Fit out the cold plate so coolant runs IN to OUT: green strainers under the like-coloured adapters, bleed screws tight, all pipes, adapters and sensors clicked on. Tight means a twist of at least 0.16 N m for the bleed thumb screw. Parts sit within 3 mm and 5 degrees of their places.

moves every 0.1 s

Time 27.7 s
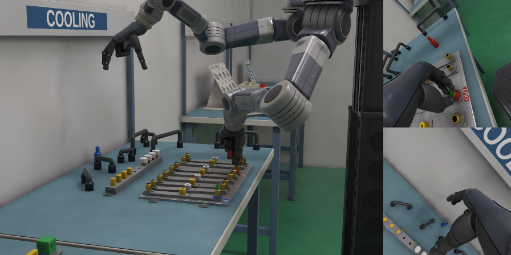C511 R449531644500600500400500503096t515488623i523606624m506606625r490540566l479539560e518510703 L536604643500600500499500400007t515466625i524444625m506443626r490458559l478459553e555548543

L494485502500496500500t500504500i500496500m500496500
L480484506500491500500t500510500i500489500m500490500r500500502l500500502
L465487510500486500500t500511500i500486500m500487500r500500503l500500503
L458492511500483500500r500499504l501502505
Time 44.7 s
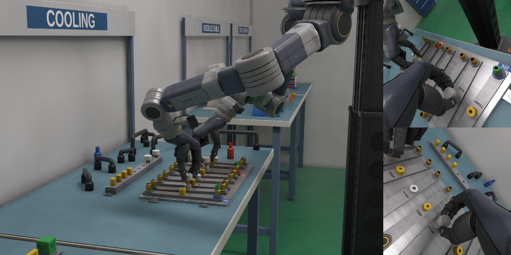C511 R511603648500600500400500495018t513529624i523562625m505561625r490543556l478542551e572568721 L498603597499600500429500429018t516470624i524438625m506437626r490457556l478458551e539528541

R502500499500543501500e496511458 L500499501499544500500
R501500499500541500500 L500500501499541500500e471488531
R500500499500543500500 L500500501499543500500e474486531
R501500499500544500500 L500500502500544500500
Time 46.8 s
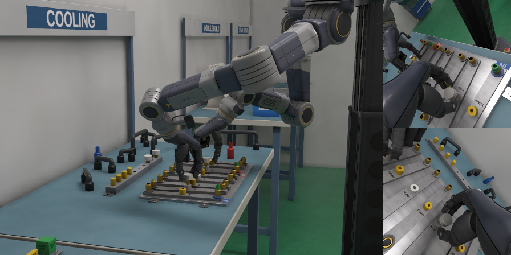C511 R512604647501600499401501484031t514524624i524570625m506570625r490541563l478540557e594575701 L498603598500600500437500422032t515477625i524430625m506430625r490459563l478461557e537527543

R499498500500467501500r500500502l500500502 L501499500500467500500r500500502l501500502
R500500502500464501500 L501500501500464500500
R500501504500457501500r500499501 L501500502500457501500r500500502l501500502e536505476
R501500503500452501500r500499501e466500531 L501499501500453501500
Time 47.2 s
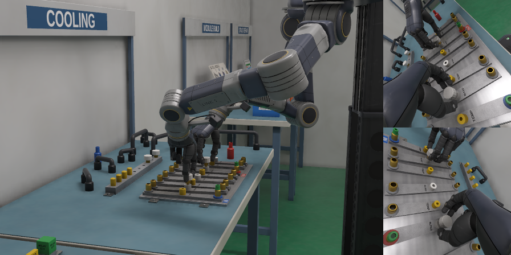C511 R511604647500600500427500432031t514524624i524570625m506570625r490541565l478540559e597575698 L498603597499600499492499400032t515477625i524430625m507430625r490459566l479461559e551529532

R501499502500454500500 L501499501500455500500
R501500503500457500500 L501500501500457500500e524491485
R501500502500461500500 L501499501500461501500
R502501502500465499500 L501499501501466501500e515498493
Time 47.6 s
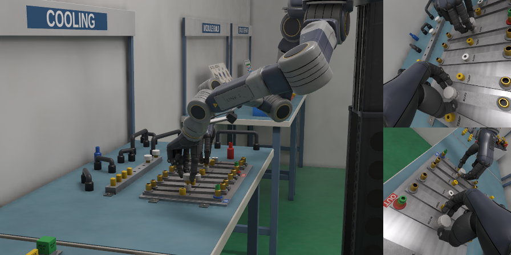C511 R511604648499600500481500402031t514524624i524570625m506570625r490540566l478540559e577571715 L498603598499600499551499414032t515477625i524430625m507430625r490459566l479461560e561525525

R502500501500468499500 L502499502501468500500e525525501
R501499501500468500500 L502499502501468500500e532541509
R501499501500466500500 L500499501500465500500
R501499501500463500500 L500500500500462500500
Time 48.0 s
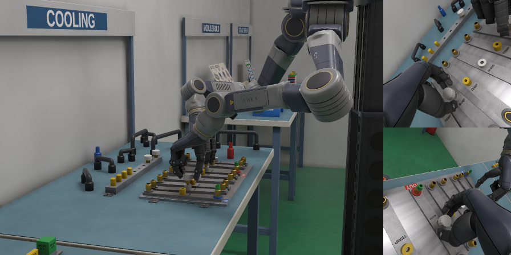C511 R512604648500600500525500403031t514524624i524570625m506570625r490540566l478540559e560564721 L498603598500600500583500444032t515477625i524430625m507430625r490459566l479461560e574540529

R500500501499459500500 L499500500499459501500
R500500501500453500500 L499500500499453500500
R500499501500455500500 L500499499499454500500
R500499501499474500500 L501500499499472500500
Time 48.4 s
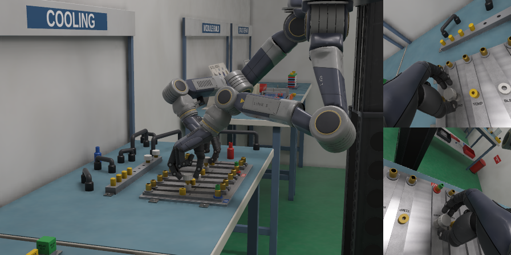C511 R511604648500600500582500442031t514524624i524570625m506570625r490540566l478540559e542553714 L497603598499600501599501512032t515477625i524430625m507430625r490459566l479461560e584562549

hold
R502499500500499500500
R502499500
L502500500
Rt501504500i500495500m500495500 Lt500493499i500505500m500505500
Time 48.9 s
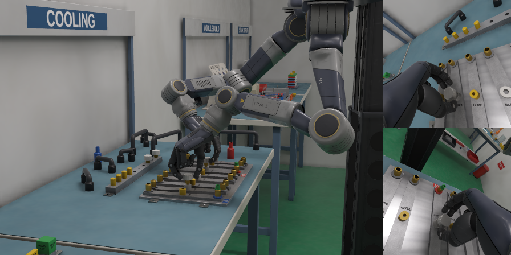C511 R511603648500600500583500445031t514524624i524570625m506570625r490540566l478540559e540552713 L497603598499600500599501514032t515477625i524430625m507430625r490459566l479461560e584564551

hold
Rt500504500i500495500m500495500 Li500505500m500505500
Rt500503500i500495500m500495500 Lt500501500i500506500m500505500
Rt500500501i500494500m501500500 Lm499500500
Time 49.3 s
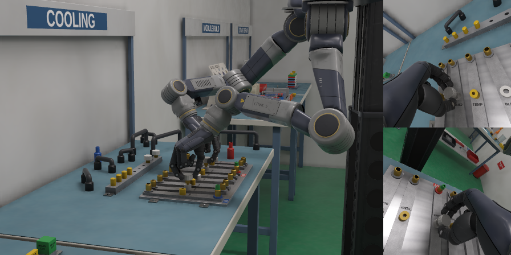C511 R511604648500600500583500445023t515527624i524565626m506565625r490540566l478540559e540552713 L498603598500600500599500514022t515472624i524435626m507435625r490459566l479461560e584564551

Rt501505499i499497499m500497499 Lt500494499i499503499m500503499
Rt501515496i499493498m500493497r500500498l500500498 Lt501484496i498507497m499507497r500500497l500499498
Rt502522492i498490496m499489495r500500497 Lt502478493i498510496m500510496l501500497
R501500501500507500500t501516495i499492497m500492497l501500497 L501499501500507500500t502483495i499509497m500508497r500500497l501500497
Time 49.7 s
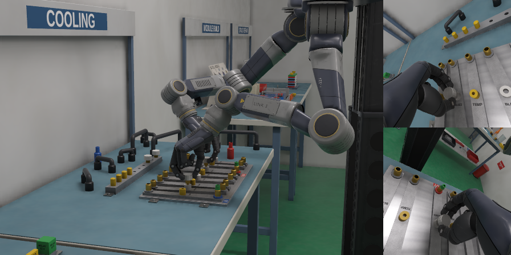C511 R511604648500600500583500444019t515529624i524563626m506564625r490540564l478540558e540552713 L498603598500600500599500514019t515471624i524437625m506436625r490459564l479461558e584564551

R501500501500528500500t501517495i498490497m500491497r500500497 L501499501500528500500i499509497m500509497r500500497l501500497
R502500501500544500500t502517495r500500497l501501498 L501500501500544500500r500500497
R502500500500545500500m499490496l500500498e541525516 L502500501500545500500t501482495r500500497l500500498
R501500500500540500500t504521494i498489497m499489496r500500497l500500498 L502500501500541500500t501480494i498510497m499509496r500500497l500500498
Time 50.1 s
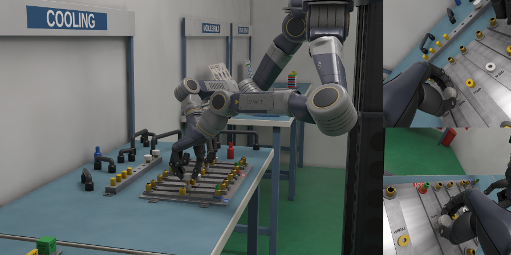C511 R512604648500600500536500407019t513529624i524562625m506563625r490540560l479540555e554561720 L498603598500600499589500455018t515470624i524437625m506436625r490460560l479461554e579548534

R501500500500537500500t505524492i498488496m499488495l500500498 L502500501501537500500t502478492i498512496m499511495l500499498
R501500500500535500500t505525491m500487495r500501497l500501498 L502500501501534500500t502476491m500512495r500499497l500499498
R501501500501533500500i498487495m500488495l500501498 L501499500500533500500
R502501500501532500500 L501499500500532499500l500499499
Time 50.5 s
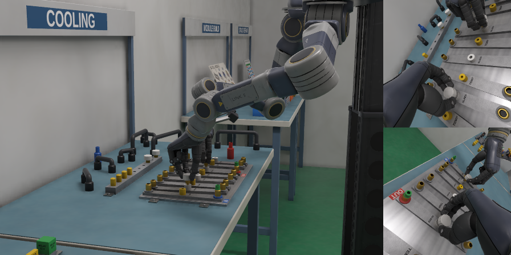C511 R511604648500600500484500401018t514529624i524562625m507563625r491541557l479541552e571569718 L498604597499600499555499416018t516470624i525437625m507436625r490459557l479460552e565527525

R502500500500535500500r499501499l500501499 L501499501500535499500
R501500500500538500500 L501499501500539500500m499512495r500499499l500499499e488521514
R501501500501541500500 L502499501501542500500
R502501499501546500500i498488496r500502499 L502499501501547499500
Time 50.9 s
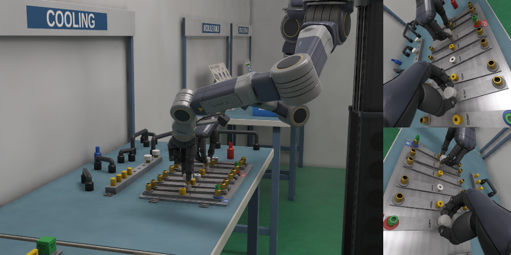C511 R511604648500600500431500428018t514529624i524562625m507563625r490542557l478542551e590575704 L498604597499600500498500400018t516470624i525437625m506437625r490458556l478459551e557531530

R502501500501550500500e538500462 L501499501500551499500e456496526
R502502500501550500500e530496463 L501499501500551500500
R502502500500549500500e526492451 L501499501500549500500
R502502500500550500500 L501499501499550500500
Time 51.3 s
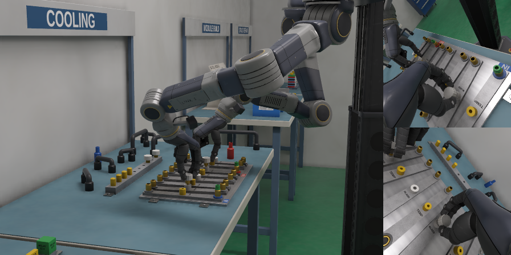C511 R511604648500600499400500495018t514529624i524562625m507563625r490543556l478542551e605574685 L497604597500600500430500429018t516470624i525437625m506437625r490458556l478459551e539528542

R502502499501552500500 L501499501499553500500e464487537
R502502499501554499500 L501499501499555500500e466482538
R501501499501553499500 L501499501499553500500
R501500499501536500500t506525491 L501499501500536500500e484491523
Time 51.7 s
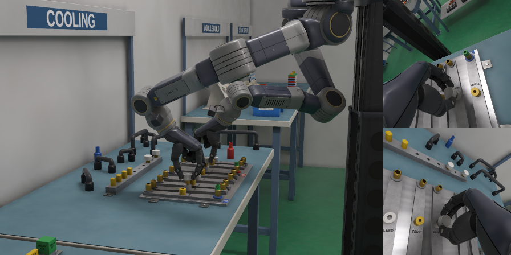C511 R511604648500600499425501567018t513529624i524562625m507563625r490543556l478542551e608562655 L497604598500600500400500499018t516470624i525437625m506437625r490458556l478459551e525523557

L501499500500514500500
R502500499500502500500
Lt500476491i497512496r499499499
Rt506522493i498490497m499489496 Lt499480493i498510497m500510496
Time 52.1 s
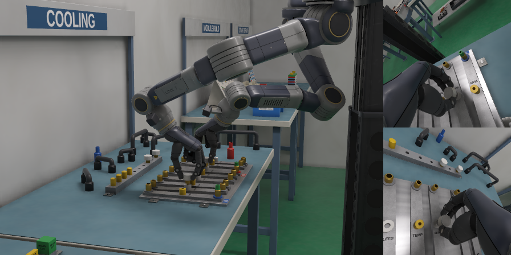C511 R511604648500600499430500571018t514529624i524562625m507563625r490543556l478542551e606560652 L497604598500600500400500505018t516470624i524437625m506437625r490458556l478459551e524521559

Rt502509498i499496499m500496499 Lt500491498i499504499m500504499r500499500
Rt500499500i500501500m500501500 Lt500501500i501500500m500499500r501501500
R501501499501498500500t500498500i500502500m500502500 Lt501502500i500498500m500498500
R502501499501496499500t500498500i500503500m500503500 L501499501500497500500t500502500i500497500m500497500
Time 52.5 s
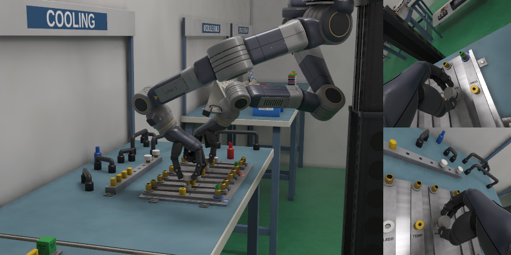C511 R511603648499600500429499570023t513526624i524564625m506565626r490543556l478542551e606560652 L497603597500600500400500504023t516473624i525435625m506435625r491458556l478458551e524521559

R503502499500479499500t500497500i500504500m500504500e507513522 L501499501500480500500t500503500i500496500m500496500
R503503500499458499500t501496500i500505500m500505500r500498504l500498502 L501500500500459501500t500504500i500496500m500496500r500502502l500501503
R503502502500448500500t501498500i500504500r500499503l501498503e505529560 L502500500500448501500t499503500i499497500r500501506e526511466
R503500502500446500500m500502500r500498507l501498506 L502499501501446500500l501502506
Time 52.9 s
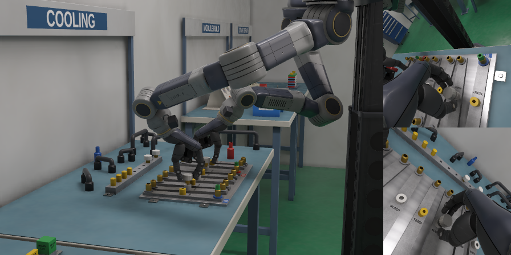C511 R511604647500600500404500526031t514523624i524569625m506570626r490542559l478540553e610568669 L497604597499600500411499454030t516476624i525431625m506431625r491460559l478459553e530525550

R502499501500446500500t501501500 L502499501501447500500r499500503e536510463
R501499501500446500500m500499500r500500504 L501499501500448500500r499500502l500500503
R500499501499447500500r500500502l500500502 L501499501500448500500r500500502l500500502e544508468
R501499501499448499500r500500502l500500502 L501499501501448500500r500500502l500500502
